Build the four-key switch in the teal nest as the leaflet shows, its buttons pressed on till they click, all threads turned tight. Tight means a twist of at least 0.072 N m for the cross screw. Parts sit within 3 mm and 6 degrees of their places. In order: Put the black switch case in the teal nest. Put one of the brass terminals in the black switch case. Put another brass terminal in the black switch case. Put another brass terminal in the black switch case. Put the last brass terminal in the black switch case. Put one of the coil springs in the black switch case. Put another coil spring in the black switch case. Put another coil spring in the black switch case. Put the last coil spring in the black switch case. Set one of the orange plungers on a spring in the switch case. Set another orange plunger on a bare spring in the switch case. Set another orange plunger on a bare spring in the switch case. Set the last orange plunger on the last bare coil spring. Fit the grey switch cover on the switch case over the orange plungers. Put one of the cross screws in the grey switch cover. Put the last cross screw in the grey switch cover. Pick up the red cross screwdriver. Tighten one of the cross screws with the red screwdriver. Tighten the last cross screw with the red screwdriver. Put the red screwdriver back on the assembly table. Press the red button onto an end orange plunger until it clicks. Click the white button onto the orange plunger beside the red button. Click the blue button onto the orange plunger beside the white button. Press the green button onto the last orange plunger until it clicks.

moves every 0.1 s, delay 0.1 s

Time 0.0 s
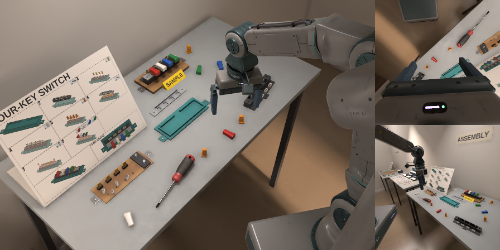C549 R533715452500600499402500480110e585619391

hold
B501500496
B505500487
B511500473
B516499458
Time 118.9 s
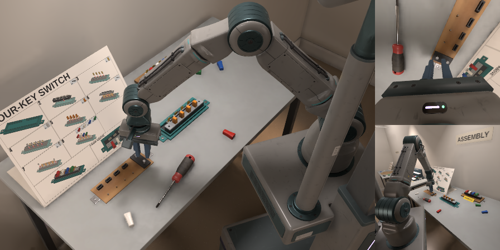C549 R467762447501600499402501521019e534646448

R501515500
R500510500
R500504501
R500501501500500500487
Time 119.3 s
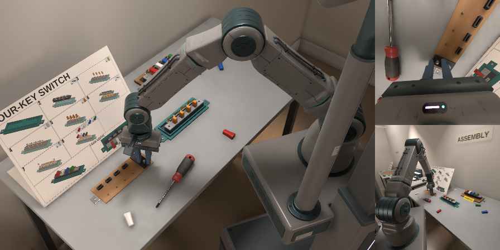C549 R468768447501600499402501520019e531649448

hold
hold
hold
hold
R501494500
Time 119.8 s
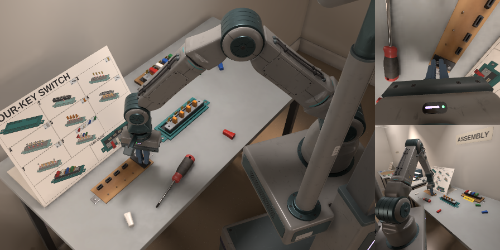C549 R468768448501600499402501520008e530649448

R503487504
R510482518
R519483535
R527485549
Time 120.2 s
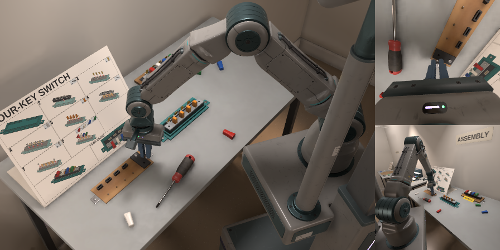C549 R470763452501600500402501520008e533646450

R531488555
R530492554
R526495547500500500500
R517499532
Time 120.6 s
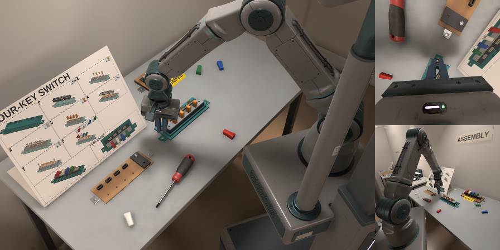C549 R482759473501600499402501520008e542639460

R510502518
R504503508
R502502503
hold
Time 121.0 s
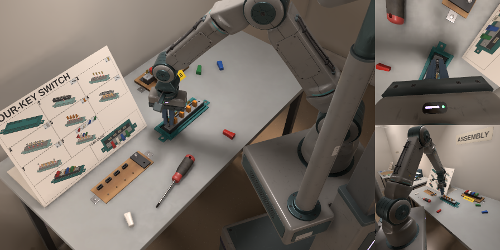C549 R486760480501600499402501520008e545638464

hold
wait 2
R500502500
R501504500
R501505500
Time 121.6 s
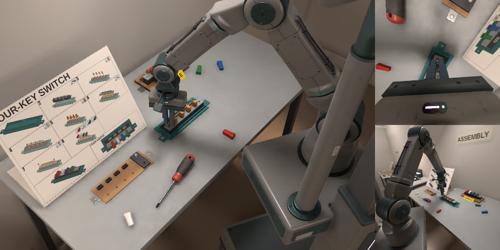C549 R486760480501600499402501520008e545638464

R500505501
R500506500
R500506500
R500505500
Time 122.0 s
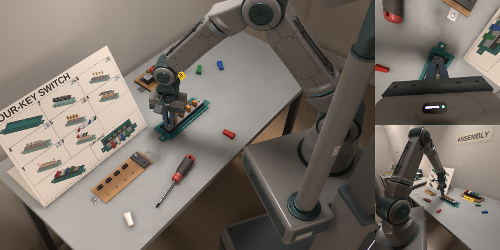C549 R486762480501600499402501520008e544639464

hold
R500500500
hold
hold
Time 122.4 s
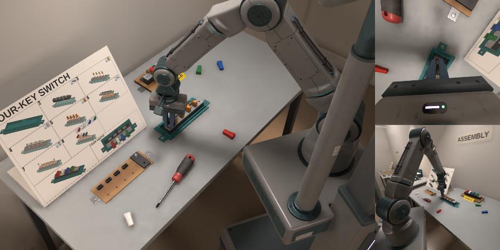C549 R487763480501600499402501520008e543640465

hold
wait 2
R500500500500500500507
hold
R500499500
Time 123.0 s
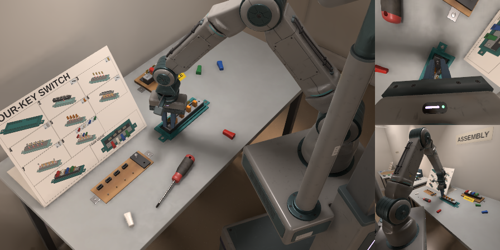C549 R487763480501600499402501520015e543640465

R500495500
R497489500
R485486498500498500500
R470487495500496500504
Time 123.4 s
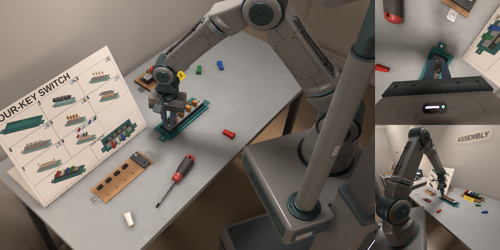C549 R486760480501600499402501520015e544639464

R456491489500492500500
R449494483500490500500
R456497468500488500500
R469498454500488500500
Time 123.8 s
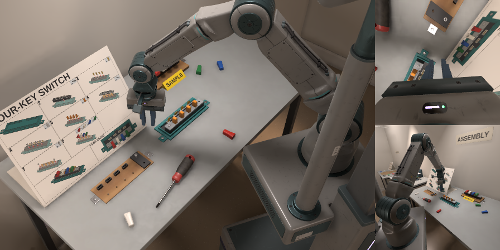C549 R468757475501600499400501508019e538645463

R484499449500490501500
R493501455500493501500
R498504469500496500500
R499506483500498500500
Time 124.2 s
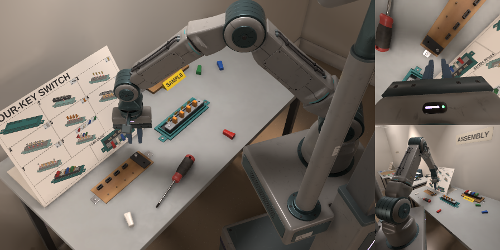C549 R461757456501600499400501495019e533648455

R500505494
R500502498
hold
hold
R501500500
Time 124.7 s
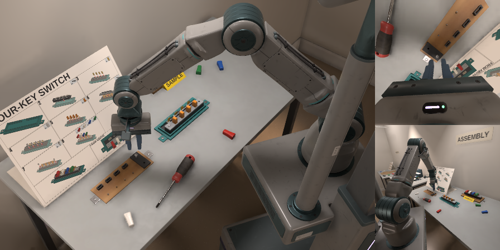C549 R461759454501600499400501494019e531649453

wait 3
R500508500
R500516500
R500521500
R500519500
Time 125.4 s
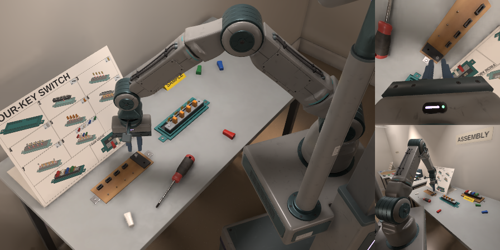C549 R461762453501600499400501494019e530650453

R501514500
R500510500
R500505500
R500502500500500500488
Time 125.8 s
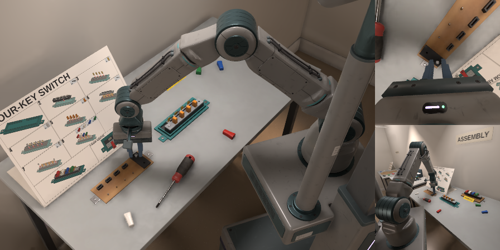C549 R461768453501600499400501494019e528653453

hold
hold
hold
R500498500
R500493500499500500497
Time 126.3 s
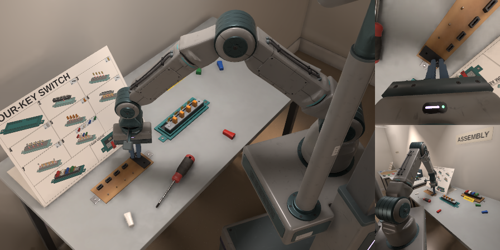C549 R461769453501600499400501494008e528654453

R501485501
R504471504500502500500
R508459508500504500500
R519457521500507500500
